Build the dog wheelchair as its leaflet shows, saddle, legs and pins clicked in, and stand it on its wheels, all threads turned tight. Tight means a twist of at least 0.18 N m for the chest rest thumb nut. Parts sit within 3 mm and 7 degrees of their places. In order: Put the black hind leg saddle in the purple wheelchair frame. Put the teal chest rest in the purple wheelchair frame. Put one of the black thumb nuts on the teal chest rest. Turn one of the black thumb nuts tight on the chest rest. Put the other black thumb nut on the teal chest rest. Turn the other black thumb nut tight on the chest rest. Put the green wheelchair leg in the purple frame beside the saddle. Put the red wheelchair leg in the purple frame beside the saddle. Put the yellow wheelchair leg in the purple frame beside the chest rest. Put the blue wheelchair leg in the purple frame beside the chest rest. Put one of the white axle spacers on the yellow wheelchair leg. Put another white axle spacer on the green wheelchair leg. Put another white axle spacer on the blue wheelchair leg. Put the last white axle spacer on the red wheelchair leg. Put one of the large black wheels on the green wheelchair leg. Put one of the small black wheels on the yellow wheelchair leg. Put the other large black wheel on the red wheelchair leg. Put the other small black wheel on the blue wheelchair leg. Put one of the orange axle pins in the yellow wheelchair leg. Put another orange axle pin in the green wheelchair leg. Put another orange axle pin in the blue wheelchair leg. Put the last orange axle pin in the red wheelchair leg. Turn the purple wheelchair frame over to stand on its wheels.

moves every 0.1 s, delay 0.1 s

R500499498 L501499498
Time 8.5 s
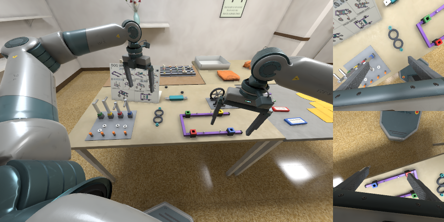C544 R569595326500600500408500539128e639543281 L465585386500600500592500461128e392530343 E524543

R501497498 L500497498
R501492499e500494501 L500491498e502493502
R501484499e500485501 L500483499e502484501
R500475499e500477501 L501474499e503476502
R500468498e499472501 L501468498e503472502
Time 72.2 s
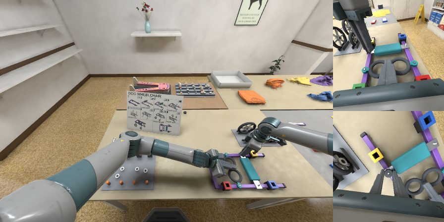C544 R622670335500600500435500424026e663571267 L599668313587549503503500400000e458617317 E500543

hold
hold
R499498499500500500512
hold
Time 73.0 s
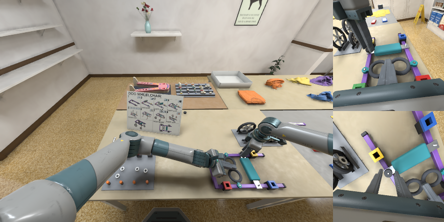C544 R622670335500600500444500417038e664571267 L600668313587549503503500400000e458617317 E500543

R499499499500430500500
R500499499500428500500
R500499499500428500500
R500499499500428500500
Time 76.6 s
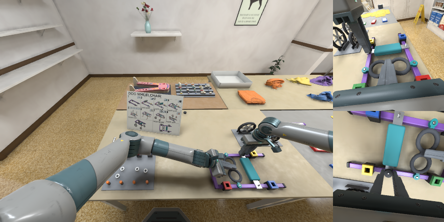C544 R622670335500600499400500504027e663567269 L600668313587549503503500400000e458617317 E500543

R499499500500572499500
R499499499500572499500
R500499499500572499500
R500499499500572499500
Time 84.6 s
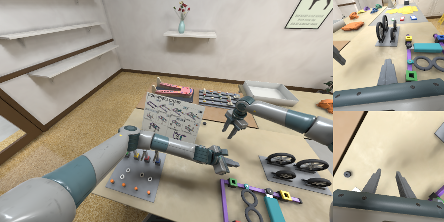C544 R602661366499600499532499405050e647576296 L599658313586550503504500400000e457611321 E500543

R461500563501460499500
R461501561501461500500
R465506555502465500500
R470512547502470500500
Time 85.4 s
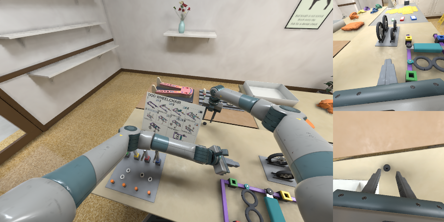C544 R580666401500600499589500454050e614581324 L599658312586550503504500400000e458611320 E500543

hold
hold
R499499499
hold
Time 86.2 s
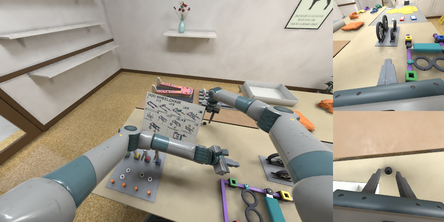C544 R579671402500600500590500456050e611582325 L599658312586550503504500400000e458611321 E500543

R499518499
hold
hold
hold
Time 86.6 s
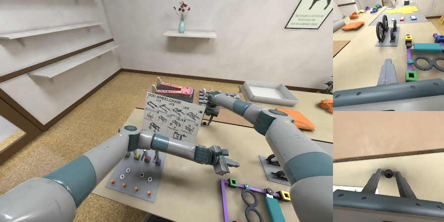C544 R579677402499600500589501455050e609586325 L599658312586550503504500400000e458611320 E500543

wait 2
R499499499500500500460
R499499499500500500460
R499498499500500500462
hold
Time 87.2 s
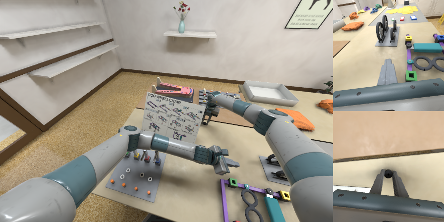C544 R579677402499600500589501455026e609586325 L599658312586550503504500400000e458611321 E500543

R499497499
R499490498
R499480498
R499464495
R498450491
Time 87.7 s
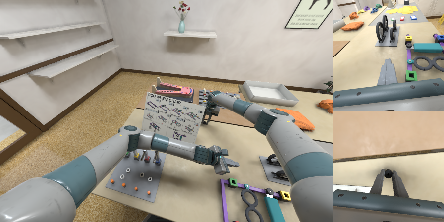C544 R579675402499600501589501455026e610585325 L599658312586550503504500400000e458611320 E500543

R497438484
R496431479
R495426475
R495424473e522462493
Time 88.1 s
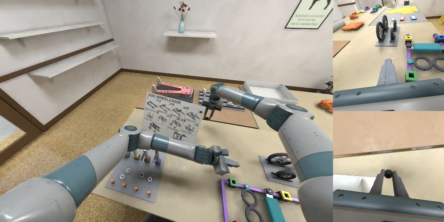C544 R579657398500600501589501455026e619576322 L599658312586550503504500400000e458611321 E500543

R495423472
R494424471
R492426470
R490430469
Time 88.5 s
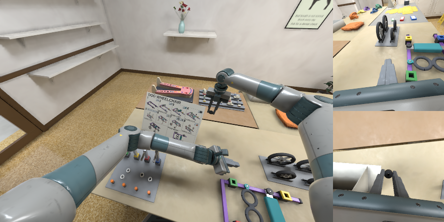C544 R577628388499600502589501455026e629561318 L599658312586550503504500400000e458611321 E500543

R482439466
R474450464
R462466460
R453480458
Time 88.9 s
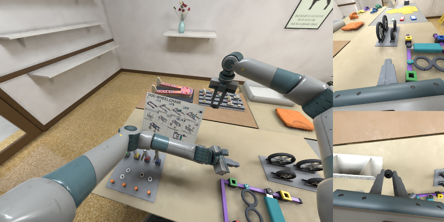C544 R573610379499600501589501455026e631555317 L599658312586550503504500400000e458611321 E500543

R446498458
R443513461
R443529466
R445540472
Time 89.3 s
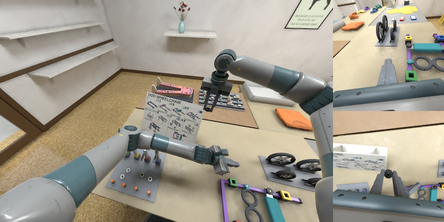C544 R557607365500600501589501455026e627554320 L599658313586550503504500400000e458611321 E500543

R447551478e470527519
R449556482
R450560483
R451561484
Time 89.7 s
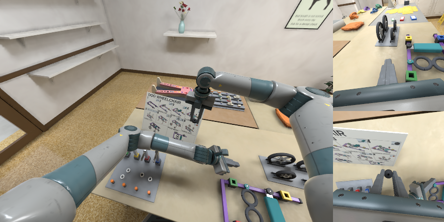C544 R539623357500600500589500455026e618562326 L599658312586550503504500400000e458611321 E500543

R451561484
R453559485
R459550487
R468538490
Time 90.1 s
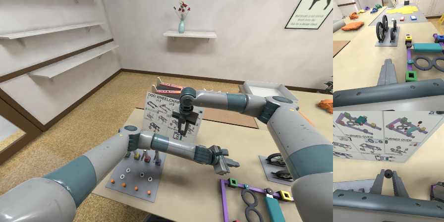C544 R523644352500600500589500455026e605575330 L599658312586550503504500400000e458611321 E500543

R481522493
R491510496
hold
hold
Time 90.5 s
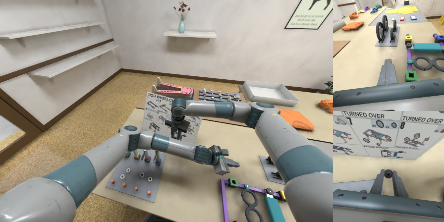C544 R515655349499600500589501455026e598582331 L600658312586550503504500400000e458611321 E500543

hold
hold
hold
B498498498
B493494493
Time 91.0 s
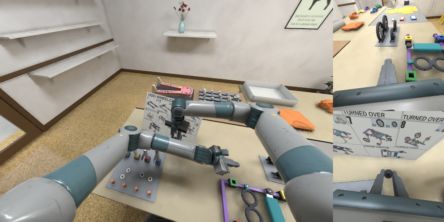C544 R515655349499600500589501455026e598582331 L599658312586550503504500400000e458611321 E500543

B485488486
B477481478
B470474470
B463468463
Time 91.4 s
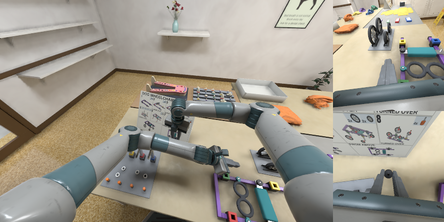C544 R516655348500600500589500455026e597582332 L600658312587550503503500400000e457611321 E500543

B457464458
B452461454
B449459450
B446457448
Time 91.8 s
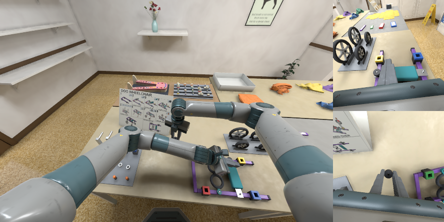C544 R515655348499600500589501455026e594582335 L600658312586550503504500400000e454611322 E500543

B446457447
B446457448
B448458449
B451460452
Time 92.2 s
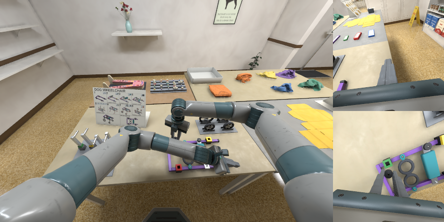C544 R515655349499600500589501455026e593582335 L599658312586550503504500400000e453611322 E500543

B455463456
B460467461
B467473467
B474479474
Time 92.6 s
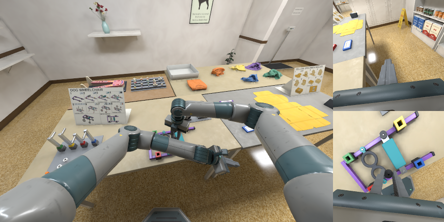C544 R514655349499600500589501455026e594582335 L599659313586550503504500400000e454611322 E500543

B482485482
B490491490
hold
hold
